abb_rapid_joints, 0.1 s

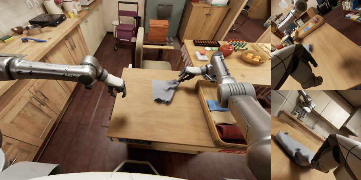R joints 55 29 1 27 90 -98 -97, 719 -277 58, 2 52 -86, 4 85 52, 0, tips 16 38 136, 19 49 133, 7 48 68, -12 46 60. L joints 67 67 -81 129 84 -39 -13, 500 128 122, 0 0 -100, -7 100 0, 18, tips 15 -27 134, 16 -75 136, 7 -46 80, -11 -44 71. Torso joints 745. Base. Camera 133 7 638, 63 4 -78, 7 -100 0
T_ROB_R: MoveAbsJ [55.2,29.2,1.2,27.4,90.3,-98.1,-96.7], vmax, fine, tool0;
T_ROB_R: g_MoveTo 0.0;
T_ROB_R: Set_thumb [16.4,38.3,135.5];
T_ROB_R: Set_index [19.2,48.8,133.5];
T_ROB_R: Set_middle [6.9,48.4,68.0];
T_ROB_R: Set_ring [-11.6,46.2,60.4];
T_ROB_L: MoveAbsJ [66.9,66.6,-81.3,128.8,84.4,-38.8,-13.0], vmax, fine, tool0;
T_ROB_L: g_MoveTo 18.0;
T_ROB_L: Set_thumb [14.6,-26.7,134.2];
T_ROB_L: Set_index [16.2,-75.4,135.6];
T_ROB_L: Set_middle [7.1,-46.5,79.8];
T_ROB_L: Set_ring [-10.7,-43.8,71.1];
Set_torso [744.7];
Set_base [0.0,0.0,0.0];

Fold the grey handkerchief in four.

T_ROB_R: MoveAbsJ [52.7,28.7,1.6,32.9,90.7,-97.7,-93.6], vmax, fine, tool0;
T_ROB_R: Set_thumb [22.4,81.2,113.5];
T_ROB_R: Set_index [25.9,16.1,111.9];
T_ROB_L: g_MoveTo 17.7;
T_ROB_L: Set_thumb [14.8,-26.8,134.2];
T_ROB_L: Set_index [16.1,-75.4,135.7];
T_ROB_L: Set_middle [7.0,-46.7,79.7];
T_ROB_L: Set_ring [-10.7,-43.6,70.9];
Set_base [0.0,-5.4,0.0];
